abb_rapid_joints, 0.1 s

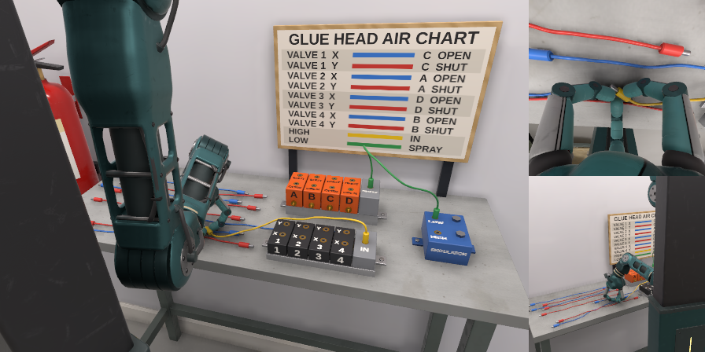R joints -25 -14 117 32 -78 121, 294 157 3, 5 -1 -100, -12 -99 0, 11, tips 0 -12 134, 17 10 137, -9 5 132. Torso joints 767. Base. Camera -194 -362 534, 72 50 -48, 54 -84 -5
MoveAbsJ [-24.7,-14.4,116.8,32.3,-78.3,120.9], vmax, fine, tool0;
g_MoveTo 10.6;
Set_thumb [0.0,-11.7,133.7];
Set_index [16.6,9.6,137.4];
Set_middle [-8.5,4.9,132.5];
Set_torso [766.5];
Set_base [0.0,0.0,0.0];

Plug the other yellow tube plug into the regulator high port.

MoveAbsJ [-24.6,-14.4,116.4,32.5,-78.3,120.6], vmax, fine, tool0;
g_MoveTo 16.4;
Set_thumb [0.0,-15.7,134.7];
Set_index [18.1,10.6,137.5];
Set_middle [-12.6,7.0,133.9];
